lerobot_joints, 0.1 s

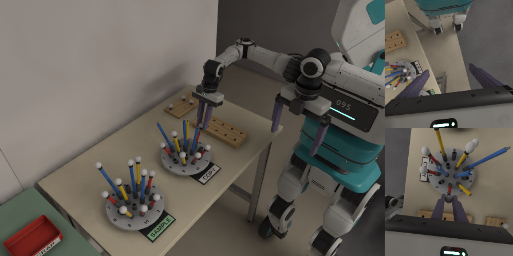R joints 120 103 -114 122 -95 85 12, 354 -454 135, 23 4 -97, 15 -99 0, 23. L joints 128 7 -93 84 -52 96 -102, 372 -29 356, 0 0 -100, 0 100 0, 128. Torso joints 395. Base. Camera 1049 285 988, -50 -57 -65, -75 66 0
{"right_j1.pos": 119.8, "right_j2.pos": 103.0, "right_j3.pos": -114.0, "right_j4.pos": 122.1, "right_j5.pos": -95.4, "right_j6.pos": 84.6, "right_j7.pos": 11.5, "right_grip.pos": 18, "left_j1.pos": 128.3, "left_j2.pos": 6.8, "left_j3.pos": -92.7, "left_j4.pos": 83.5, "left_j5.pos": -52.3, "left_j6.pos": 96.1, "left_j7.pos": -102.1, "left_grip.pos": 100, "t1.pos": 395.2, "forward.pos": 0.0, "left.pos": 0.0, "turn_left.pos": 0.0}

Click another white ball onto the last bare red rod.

{"right_j1.pos": 119.2, "right_j2.pos": 102.0, "right_j3.pos": -114.9, "right_j4.pos": 121.3, "right_j5.pos": -95.8, "right_j6.pos": 83.1, "right_j7.pos": 11.8, "right_grip.pos": 0, "left_j1.pos": 128.3, "left_j2.pos": 6.8, "left_j3.pos": -92.6, "left_j4.pos": 83.6, "left_j5.pos": -52.3, "left_j6.pos": 96.1, "left_j7.pos": -102.1, "left_grip.pos": 100, "t1.pos": 395.2, "forward.pos": -0.1, "left.pos": 0.0, "turn_left.pos": 0.0}
